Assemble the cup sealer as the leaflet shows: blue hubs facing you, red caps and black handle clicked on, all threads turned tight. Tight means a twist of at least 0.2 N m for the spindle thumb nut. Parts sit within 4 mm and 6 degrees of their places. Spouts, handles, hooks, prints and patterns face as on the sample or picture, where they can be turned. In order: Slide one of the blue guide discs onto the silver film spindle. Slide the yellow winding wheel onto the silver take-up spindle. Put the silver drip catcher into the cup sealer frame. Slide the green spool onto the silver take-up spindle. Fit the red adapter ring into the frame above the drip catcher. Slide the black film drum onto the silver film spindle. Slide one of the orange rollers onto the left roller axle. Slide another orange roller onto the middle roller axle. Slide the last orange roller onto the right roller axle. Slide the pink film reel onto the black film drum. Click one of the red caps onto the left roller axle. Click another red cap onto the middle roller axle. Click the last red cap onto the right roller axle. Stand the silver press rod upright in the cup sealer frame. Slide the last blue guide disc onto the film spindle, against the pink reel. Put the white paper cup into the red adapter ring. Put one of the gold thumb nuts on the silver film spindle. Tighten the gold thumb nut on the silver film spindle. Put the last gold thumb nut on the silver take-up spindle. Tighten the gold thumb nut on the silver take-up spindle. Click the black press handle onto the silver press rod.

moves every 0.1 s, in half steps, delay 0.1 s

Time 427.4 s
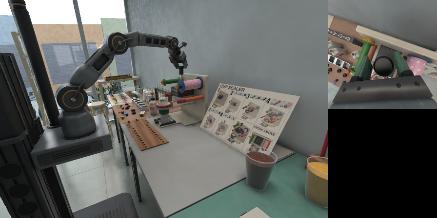C519 R530518525538576553582499443057e443481447

hold
hold
hold
hold
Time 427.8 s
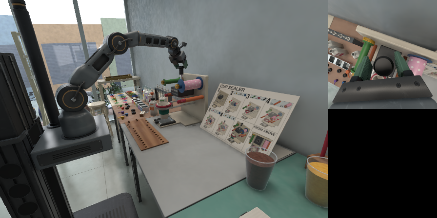C519 R530518525538576553582499443057e443481447

R498488496
R493474491500500500514
R484462486
R474454483
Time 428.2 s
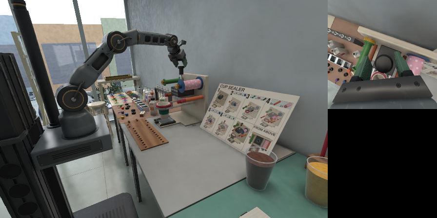C519 R528513523538576553582499443057e441479446

R459444479
R449440476
R451446478
R459458483
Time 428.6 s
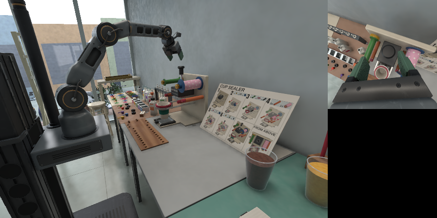C519 R518500519538576553582499443071e432470440

R474472489
R485484492
R494494497
hold
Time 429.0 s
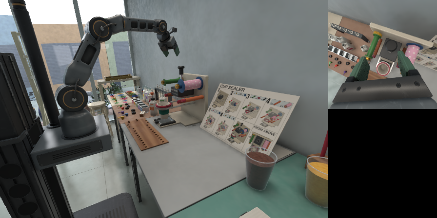C519 R514496517538576553582499443071e429467437

R500498500
hold
hold
hold
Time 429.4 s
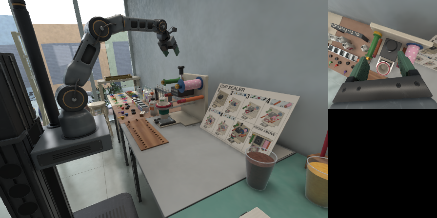C519 R514496517538576553582499443071e429467438

hold
hold
hold
hold
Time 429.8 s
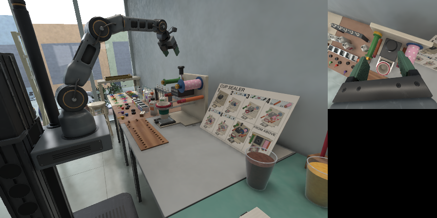C519 R514496517538576553582499443071e429467437

done
